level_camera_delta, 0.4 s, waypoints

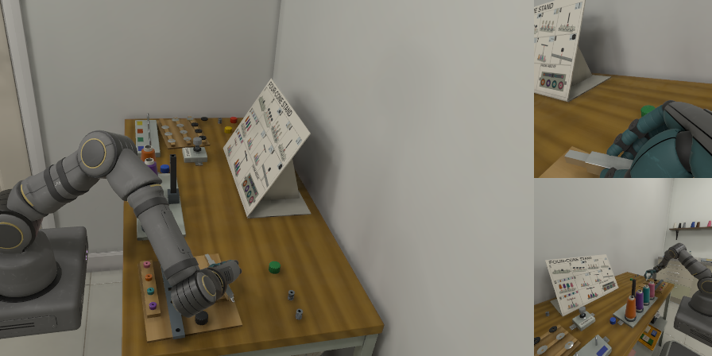R -44 724 809, -34 62 71, 90 -1 44, 10, tips 13 26 104, 18 49 105, 3 49 105. Base. Camera 780, 5 51 86, 100 -10 0

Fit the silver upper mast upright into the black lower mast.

R487429528475471475490t501507498i500496499m500497499 B500500500
